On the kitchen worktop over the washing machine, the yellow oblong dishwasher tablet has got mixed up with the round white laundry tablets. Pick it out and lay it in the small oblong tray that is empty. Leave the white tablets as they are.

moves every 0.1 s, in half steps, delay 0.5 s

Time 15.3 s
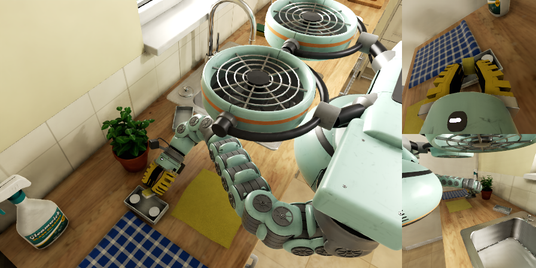C549 R468687360440538429436530570022e520652366

R514490593534528455500e490462497
R506488583541526455500e475464483
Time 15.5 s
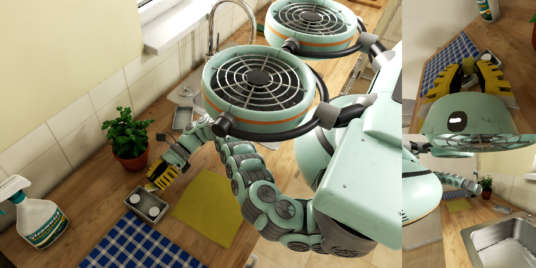C549 R471686365433531433448545573022e526650370

R506490576543528456500
R508490572546528458500
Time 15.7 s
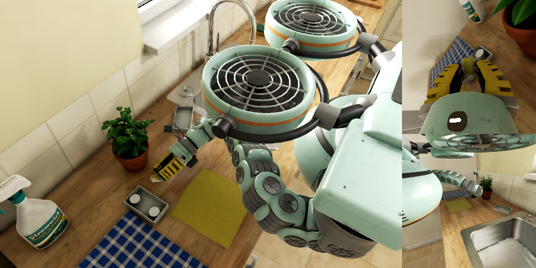C549 R475685374428537441465554577022e530647373

R508492572549530462500
R508492572550530467500
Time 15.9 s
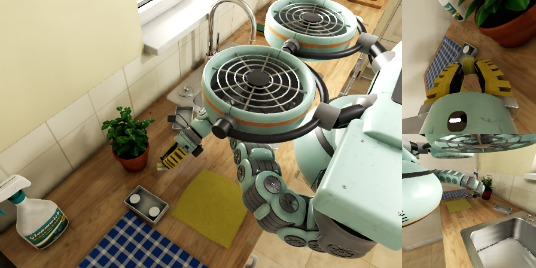C549 R477684384430554453481549585022e529643373

R511498582551534474500
R515504591548536482500e485538491
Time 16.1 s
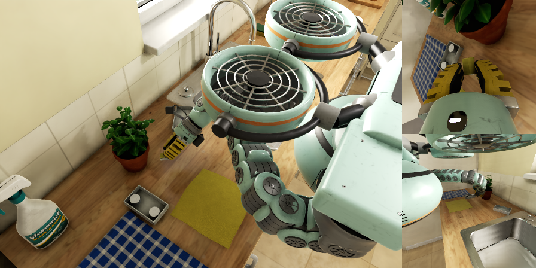C549 R478683391436570469497538592022e527640371

R522512600543536491500
R527518603537534501500
